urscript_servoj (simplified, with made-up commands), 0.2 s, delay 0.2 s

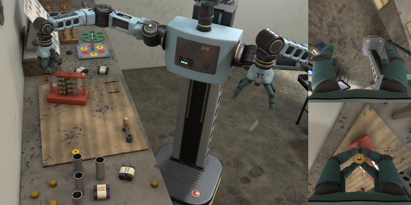R joints 62 101 -61 76 -86 92 -13, 324 -655 179, 0 0 -100, -98 18 0, 4, tips 19 -10 129, 19 11 130, -19 8 130, -19 -8 130. L joints 139 66 -105 109 -61 112 -44, 376 293 364, 0 0 -100, 0 -100 0, 112, tips 19 66 131, 19 -66 131, -19 -66 131, -19 66 131. Torso joints 644. Base. Camera 1447 324 1051, -75 -29 -59, -40 92 6
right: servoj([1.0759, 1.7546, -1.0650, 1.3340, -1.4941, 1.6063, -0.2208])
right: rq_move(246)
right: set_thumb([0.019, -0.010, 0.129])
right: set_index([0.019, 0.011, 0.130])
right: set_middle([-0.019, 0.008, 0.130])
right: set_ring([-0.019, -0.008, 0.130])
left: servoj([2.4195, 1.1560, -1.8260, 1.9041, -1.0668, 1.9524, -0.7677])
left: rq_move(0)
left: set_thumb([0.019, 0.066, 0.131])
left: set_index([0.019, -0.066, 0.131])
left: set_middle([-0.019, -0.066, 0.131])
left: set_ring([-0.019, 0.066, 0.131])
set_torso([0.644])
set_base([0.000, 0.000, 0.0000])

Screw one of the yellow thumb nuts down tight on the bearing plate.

right: servoj([1.1020, 1.7468, -1.0784, 1.3230, -1.5012, 1.6167, 0.6220])
right: rq_move(255)
right: set_thumb([0.018, -0.004, 0.127])
right: set_index([0.019, -0.005, 0.123])
right: set_middle([-0.019, -0.004, 0.125])
right: set_ring([-0.019, 0.003, 0.125])
set_base([0.000, 0.000, -0.0002])
